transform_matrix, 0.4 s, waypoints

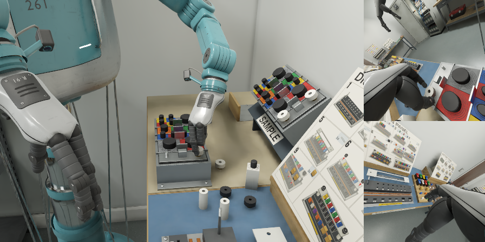R 508 -253 272, 0 0 -100, 100 0 0, 96, tips 15 -12 123, 21 106 124, 4 106 125. L 414 150 91, 0 0 -100, -34 94 0, 17, tips 15 -25 124, 15 -69 125, 7 -44 68. Base. Camera 814 -390 512, -57 68 -46, 77 64 -1
right matrix: 0.000 1.000 0.000 0.508 1.000 0.000 0.000 -0.253 0.000 0.000 -1.000 0.272; gripper: 0.096; thumb: 0.015 -0.012 0.123; index: 0.021 0.106 0.124; middle: 0.004 0.106 0.125
left matrix: -0.940 -0.342 0.000 0.414 -0.342 0.940 -0.003 0.150 0.001 -0.003 -1.000 0.091; gripper: 0.017; thumb: 0.015 -0.025 0.124; index: 0.015 -0.069 0.125; middle: 0.007 -0.044 0.068
base: 0.000 0.000 0.000

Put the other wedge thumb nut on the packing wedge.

right matrix: 0.000 1.000 0.000 0.507 1.000 0.000 0.000 -0.253 0.000 0.000 -1.000 0.272
left matrix: -0.855 -0.519 0.001 0.425 -0.519 0.855 -0.001 0.178 -0.001 -0.002 -1.000 0.111; gripper: 0.018; thumb: 0.015 -0.024 0.124; middle: 0.007 -0.044 0.074
